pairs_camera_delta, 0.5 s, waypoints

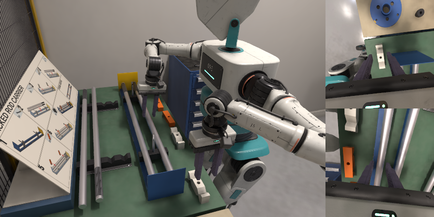R -69 27 1114, -12 87 48, -95 3 -30, 39. L 140 208 725, -3 86 51, -95 13 -27, 48. Base. Camera 670, 2 -86 -51

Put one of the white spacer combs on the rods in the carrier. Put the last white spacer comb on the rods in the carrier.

R: position x=+62 y=-21 z=-65 rotation rx=+1.0 ry=+1.4 rz=-1.9 grip=+9 | L: position x=-8 y=-8 z=+26 rotation rx=+0.0 ry=+0.0 rz=-0.1 grip=-1
